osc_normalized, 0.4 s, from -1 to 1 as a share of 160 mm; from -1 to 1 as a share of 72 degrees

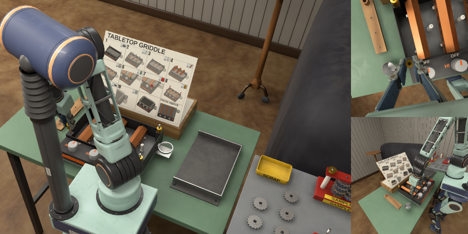R 276 345 144, 25 -1 -97, -5 -100 0, 18. Base. Camera -592 -338 1241, 69 20 -70, 35 -93 8

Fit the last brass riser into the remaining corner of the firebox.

[-0.001, 0.002, -0.058, 0.000, 0.000, 0.000, 0.79, 0.000, 0.000, 0.000]
